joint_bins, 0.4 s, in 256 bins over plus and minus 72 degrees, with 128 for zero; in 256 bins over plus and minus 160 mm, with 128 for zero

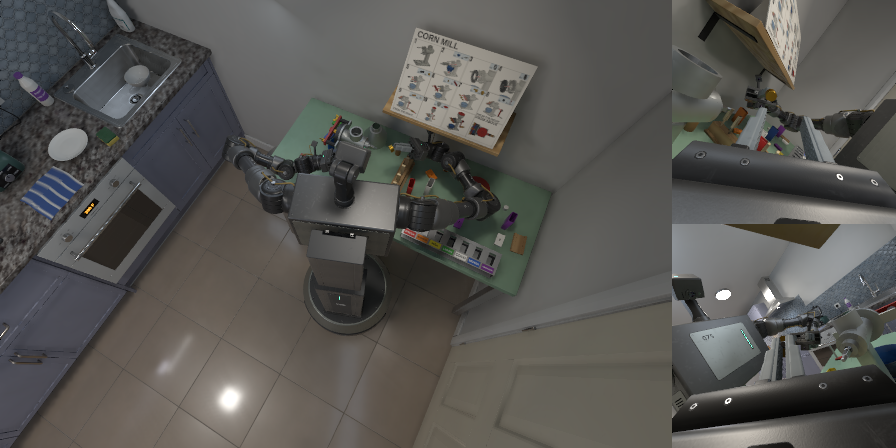R joints 36 51 -45 107 -19 62 -92, 428 -162 251, -24 90 36, 86 37 -35, 7. L joints 68 47 -119 136 38 7 -106, 366 34 235, 19 -94 27, -90 -6 43, 48. Torso joints 747. Base. Camera -454 -101 1489, 37 10 -92, 16 -99 -5

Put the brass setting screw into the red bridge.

129 128 128 127 128 130 128 0 119 106 133 127 141 103 139 110 127 128 128 128
